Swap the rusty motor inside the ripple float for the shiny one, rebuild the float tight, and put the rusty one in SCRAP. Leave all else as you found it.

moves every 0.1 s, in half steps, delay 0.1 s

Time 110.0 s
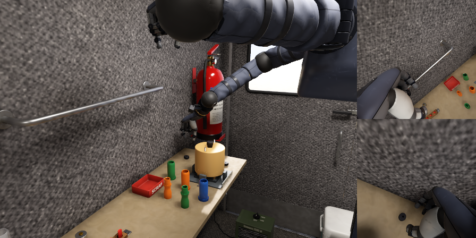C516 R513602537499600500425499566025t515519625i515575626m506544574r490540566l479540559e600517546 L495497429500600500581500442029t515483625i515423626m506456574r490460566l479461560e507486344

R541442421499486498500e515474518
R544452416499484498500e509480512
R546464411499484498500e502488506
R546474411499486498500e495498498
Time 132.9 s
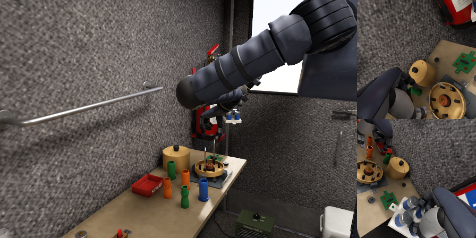C516 R567581555500600500400500498013t516527624i515565625m506545562r490542556l478542551e659491561 L533590499488598487574500433029t515483625i515423626m506456574r490460566l479461560e512530422

L501500497
R500498500
hold
hold
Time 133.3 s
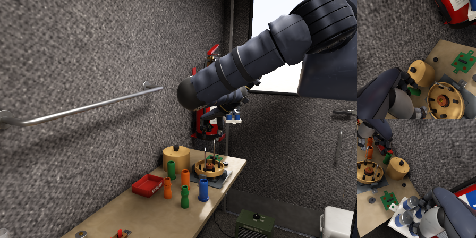C516 R567581555500600500400500498013t516527624i515565625m506545562r490542556l478542551e659492561 L534591499488598487573500432029t515483625i515423626m506456574r490460566l479461560e512531422

L497522497
L493546494
L495564493
L499568498
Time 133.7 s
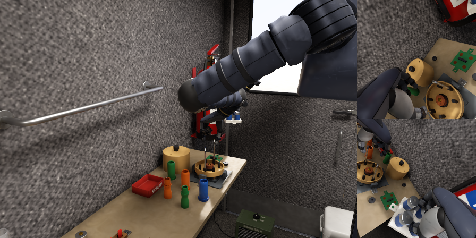C516 R567581555500600500400500498013t516527624i515565625m506545562r490542556l478542551e659492561 L533595499488598487573500432029t515483625i515423626m506456574r490460566l479461560e513533421

L502570499
L500570500e520526501
L500566500503500501500e520522503
L500558500e520520503
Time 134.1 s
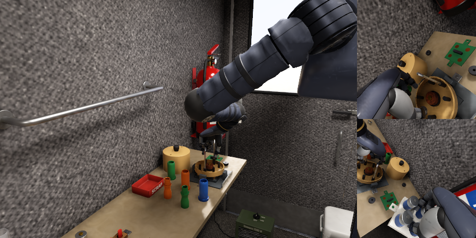C516 R567581555500600500400500498013t516527624i515565625m506545562r490542556l478542551e659492561 L533611498488598487573500432029t515483625i515423626m506456574r490460566l479461560e518539420

L501544497
L501528497
L502514499
hold
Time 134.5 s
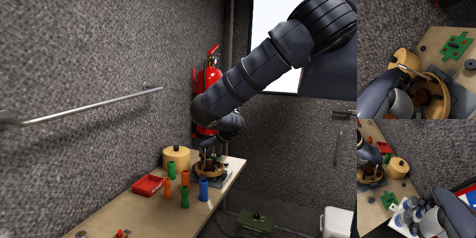C516 R567581555500600500400500498013t516527624i515565625m506545562r490542556l478542551e659492561 L533621498488598488573501432029t515483625i515423626m506456574r490460566l479461560e521543421

hold
Lt500495500i500505500
Lt500489500i500512500
Lt500494499i500505499r500500499
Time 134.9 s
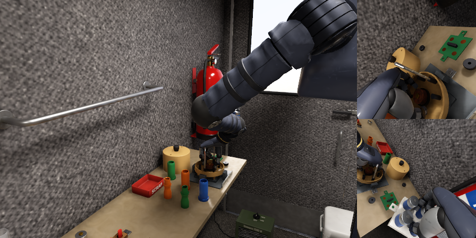C516 R567581555500600500400500498013t516527624i515565625m506545562r490542556l478542551e659492561 L533621499488599488573501432028t515483625i515424626m506456574r490460566l479461560e522543421

Lt500498500i500503500r500499500
Lt500498499i500504499
Lt500491498i501511498m500500498r500500499l500500499
Lt501485497i502517496m500500497r500500497l501500497
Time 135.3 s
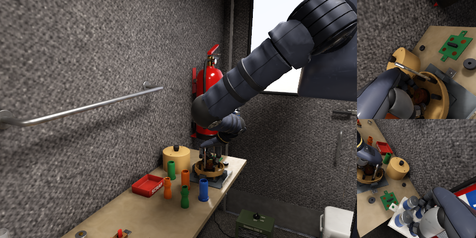C516 R567581555500600500400500498013t516527624i515565625m506545562r490542556l478542551e659492561 L533621499488599488573501432018t515476624i515430625m506456574r490459566l479461560e522543421

Lt501483496i502517495m500500497
Lm500500497r500500497l501499497
Lm500500497r500500497l501500497
L500500500m500500497
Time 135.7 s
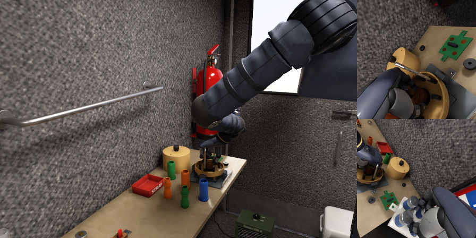C516 R567581555500600500400500498013t516527624i515565625m506545562r490542556l478542551e659492561 L533621499488599488573501432015t515475624i515433625m506456570r490460563l479461557e522543421

Rt500517495r500501499 L500502500m500500497r500500497l500500498
hold
Lm500500497r500499497l500500498
hold
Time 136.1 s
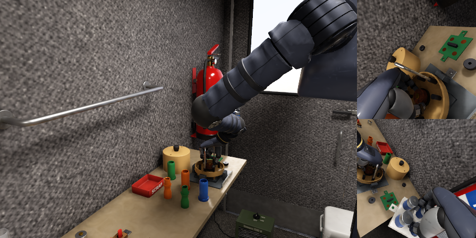C516 R567581555500600500400500498013t515528624i515565625m506545562r490543556l478542551e659492561 L533621499488599488573501432015t515475624i515433625m506456567r490460559l479460554e522543421

Lm500500497l500499498
Lm500499498r499499498
L499498498
L499480498
L499458498r500498499l500499499
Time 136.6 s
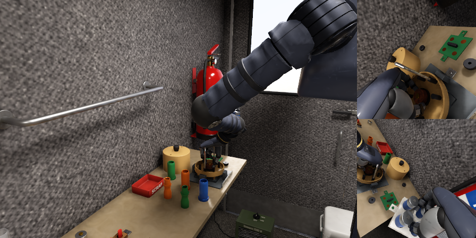C516 R567581555500600500400500498013t514528624i515565625m506545562r490543556l478542551e659492561 L533621498488598488573500432015t515475624i515433625m506456563r490458556l479459551e522543421

L500444500e478476499
L500440500e477474502
Rt503516495 L500438500e479476501
L502440499e481478501
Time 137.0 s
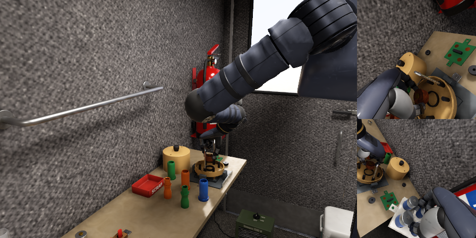C516 R567581555500600500400500498013t515528624i515565625m506545562r490543556l478542551e659492561 L533609499488599488573501432015t515475624i515433625m506455563r490457556l478458551e517539420

L500440500e484476502
L500440500e484476502
L499440498
L496442495
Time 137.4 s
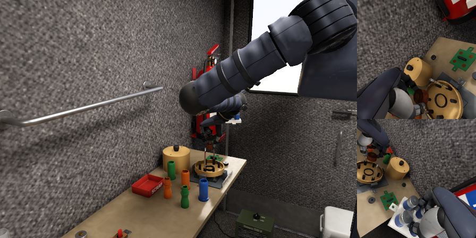C516 R567581555500600500400500498013t516528624i515565625m506545562r490543556l478542551e659492561 L533596499488599488573501432015t515475624i515433625m506455563r490457556l478458551e514534420

L481452477500496500500
L462466454500494500500
L444484433500492500500e463480433
L431500421500490500500e463480418
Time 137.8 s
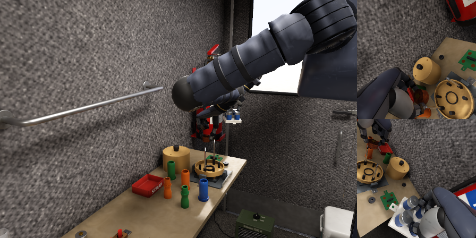C516 R567581555500600500400500498013t516528624i515565625m506545562r490543556l478542551e659492561 L527587492488599488575501434015t515475624i515433625m506455563r490457556l478458551e509530415

L427516416500490500500e471486410
L430526419500490500500e480490409
R502498499 L433532420500490500500e485490414
L433534422500490500500e491488418
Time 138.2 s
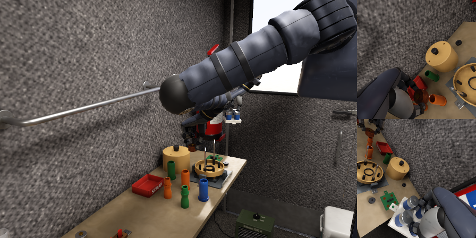C516 R567581555500600500400500498013t516528624i515565625m506545562r490543556l478542551e659492561 L512591475489599487580501440015t515475624i515433625m506455563r490457556l478458551e502526397

L433536422498490501500
L433536420498490501500
L433536420500492500500
L433538422502492499500e505484432
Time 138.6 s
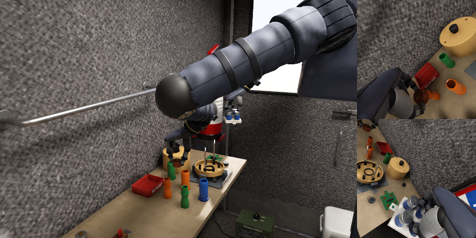C516 R567581555500600500400500498013t516528624i515565625m506545562r490543556l478542551e659492561 L497599457490598486584501446015t515475624i515433625m506455563r490457556l478458551e501524379

L435544426500490500500e506488447
L441554432500490500500e511498460
L461570452e513516483
L480582473501498502500e513530506
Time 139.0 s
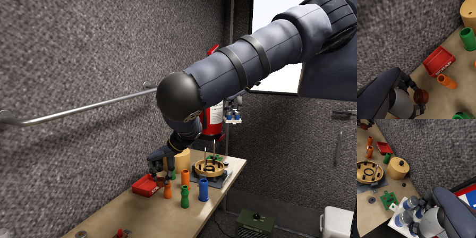C516 R567581555500600500400500498013t516528624i515565625m506545562r490543556l478542551e659492561 L484610442492599485588500452015t515475624i515433625m506455563r490457556l478458551e503522367

L495574491
Rt500517495 L499554498
L501526502
hold
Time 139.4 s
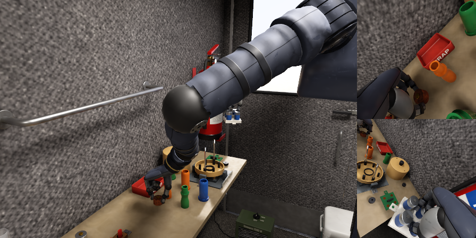C516 R567581555500600500400500498013t515528624i515565625m506545562r490543556l478542551e659492561 L482624440491599485588501452015t515475624i515433625m506455563r490457556l478458551e506529369

hold
L501500497
L499502498
L500516500
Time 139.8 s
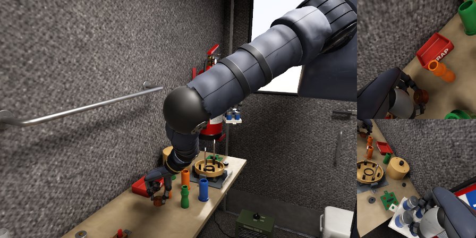C516 R567581555500600500400500498012t515528624i515565625m506545562r490543556l478542551e659492561 L482625440491599486588501452015t515475624i515433625m506455563r490457556l478458551e506529370

L502528499
L501528497
L500518500t502487497i502512497
Lt501496499i501504499
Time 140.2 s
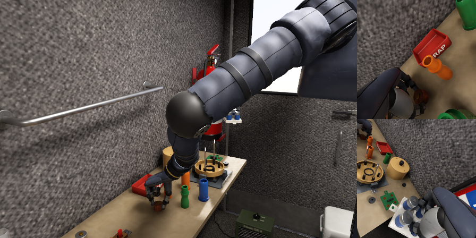C516 R567581555500600500400500498012t515528624i515565625m506545562r490543556l478542551e659492561 L482630440491599485588501452016t515475624i515433625m506455563r490457556l478458551e507532371

Lt500501500i500499500
Lt500502500i500498500
Lt500503500i500497500
Rt502516496i502485496 Lt500504500i500496500
Lt500506500i500493500m500501505r500502504l500501503
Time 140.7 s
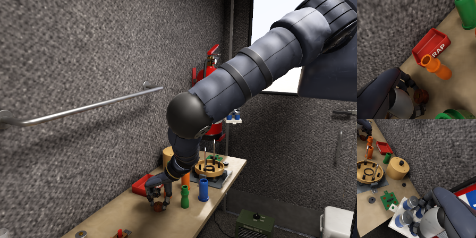C516 R567581555500600500400500498012t515528624i515565625m506545562r490543556l478542551e659492561 L482630440491599486588501452019t515477624i515430625m506455563r490457556l478458551e507532371

Lm500500506
Li500496500m500500506r500502507l501502506
Lt500502500m500500506r500500504l501501503
Lm500501505r500500504
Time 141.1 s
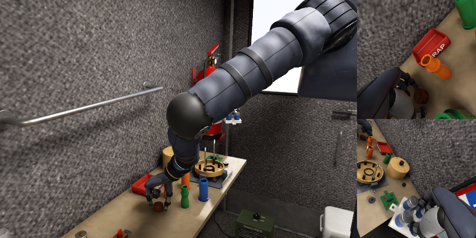C516 R567581555500600500400500498012t515528624i515566625m506545562r490543556l478542551e659492561 L482630440491599486588501452028t515483624i515424625m506456569r490459560l478460554e507532371

Ll500500502
Lr500500502
Lm500500501r500500502
L500498500l500500502
Lr500501501
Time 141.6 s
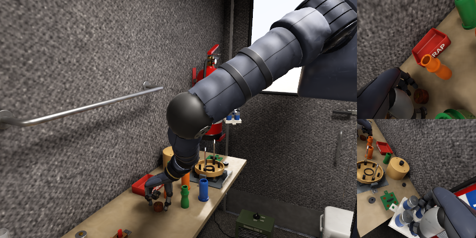C516 R567581555500600500400500498012t515528624i515566625m506545562r490543556l478542551e659492561 L482630440491599485588501452029t515484624i515423625m506457574r490459565l478461558e507532371

hold
hold
L500488500
L502476499
L500470500
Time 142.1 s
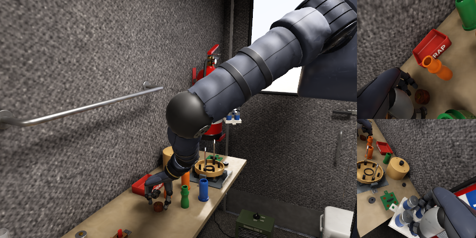C516 R567581555500600500400500498012t515528624i515566625m506545562r490543556l478542551e659492561 L482628440491598485588501452029t515484624i515423625m506457574r490460566l478461559e507532371

L500466500e489478493
L499448498
L493434494
L472432481
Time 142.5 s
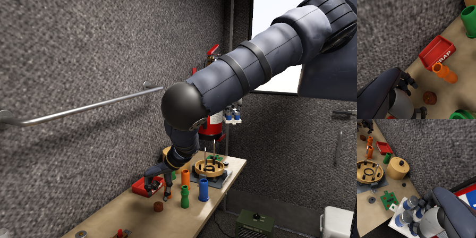C516 R567581555500600500400500498012t515528624i515566625m506545562r490543556l478542551e659492561 L482619440491599486588501452029t515484624i515423625m506457574r490460566l478461559e505527368

L446444462499500498500
L425468446
L414488440e499466468
L412498439e498470477
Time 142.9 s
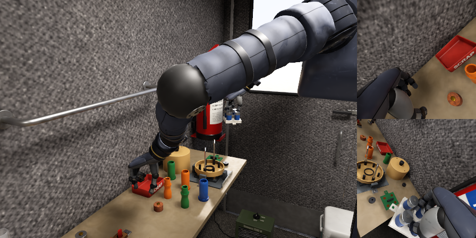C516 R567581555500600500400500498012t515528624i515566625m506545562r490543556l478542551e659492561 L469609431491599485588500452029t515484624i515423625m506457574r490460566l478461559e504518360

L412500439e499476481
L413500438
L413498438
L412498441
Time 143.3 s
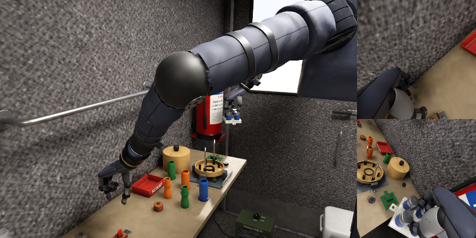C516 R567581555500600500400500498012t515528624i515566625m506545562r490543556l478542551e659492561 L450609418492599485588500452029t515484624i515423625m506457574r490460566l478461559e504513355

L414504440
L422518445
L437534457
L466544476e491522539
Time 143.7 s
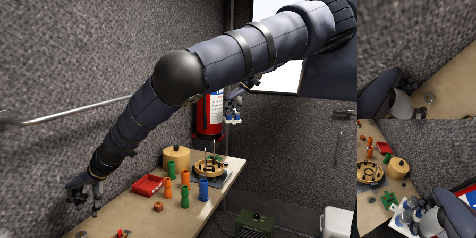C516 R567581555500600500400500498012t515528624i515566625m506545562r490543556l478542551e659492561 L433612406492599485588500452029t515484624i515423625m506457574r490460566l478461559e503513357

L490544491
L500526500
hold
hold
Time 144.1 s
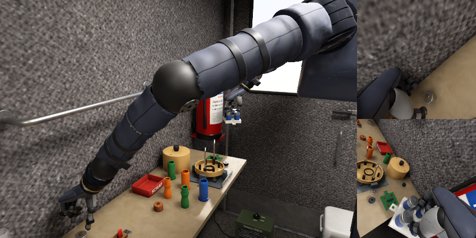C516 R567581555500600500400500498012t515528624i515566625m506545562r490543556l478542551e659492561 L430619404492599485588500452029t515484624i515423625m506457574r490460566l478461559e502517364

L501500497
hold
hold
L496518499
L492536501
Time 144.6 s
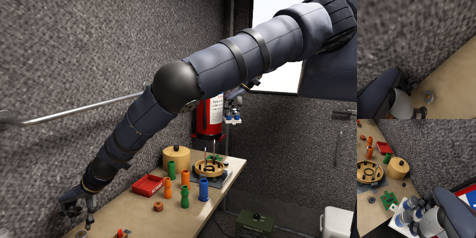C516 R567581555500600500400500498012t515528624i515566625m506545562r490543556l478542551e659492561 L430619404491599485588500452029t515484624i515423625m506457574r490460566l478461559e502517364

L494542502
L496538501
L500532500
L500520500
